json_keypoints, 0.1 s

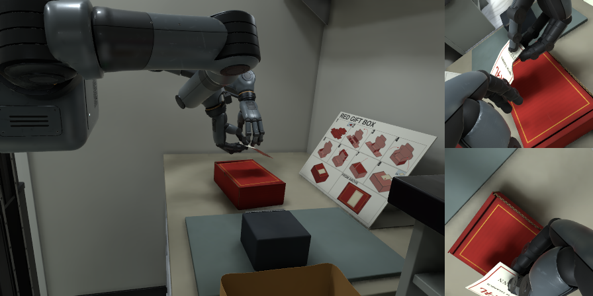R 553 122 1034, 90 4 -44, -44 -1 -90, 0, tips 16 40 122, 24 50 124, 6 53 123, -13 48 121. L 609 252 1025, -2 12 -99, -6 99 12, 79, tips 17 1 124, 28 -95 125, 6 -95 125, -17 -95 121. Base. Camera 209 -699 1275, 30 91 -27, 95 -30 5
{"right": {"points": [445.5, 118.1, 1087.4, 557.4, 122.4, 1043.1, 548.5, 122.2, 1025.2], "thumb": [16.1, 39.6, 122.3], "index": [23.7, 49.5, 124.0], "middle": [5.6, 52.8, 123.2], "ring": [-12.7, 48.1, 120.8]}, "left": {"points": [610.6, 236.6, 1144.0, 605.9, 300.8, 1031.1, 611.4, 202.2, 1018.7], "thumb": [16.6, 1.3, 123.9], "index": [28.0, -94.7, 124.8], "middle": [5.6, -94.7, 124.8], "ring": [-16.9, -95.0, 121.2]}, "base": [0.0, 0.0, 0.000]}

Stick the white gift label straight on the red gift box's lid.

{"right": {"points": [445.8, 116.5, 1087.1, 557.7, 121.5, 1042.9, 548.8, 121.3, 1025.0], "thumb": [20.9, 61.8, 112.3], "index": [22.8, 34.2, 116.5], "middle": [5.6, 45.1, 119.3], "ring": [-13.0, 47.7, 120.4]}, "left": {"points": [610.7, 235.9, 1144.0, 606.0, 300.2, 1031.2, 611.5, 201.6, 1018.7], "thumb": [16.7, 1.3, 123.9], "index": [27.6, -94.9, 125.1], "ring": [-17.1, -94.8, 121.2]}}
